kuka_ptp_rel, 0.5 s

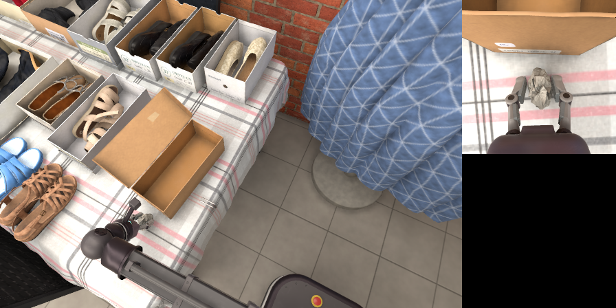R joints -92 127 127 -35 -93 -87, 131 729 30, 57 -2 -82, -3 -100 0, 34. Torso joints 430. Camera 100 374 883, 38 23 -90, 46 -89 -3

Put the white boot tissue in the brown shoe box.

PTP_REL {A1 -0.01, A2 0.1, A3 0.1, A4 -0.18, A5 -0.19, A6 -0.10}
GRIP(29.5)
SET_torso({t1 24.7})
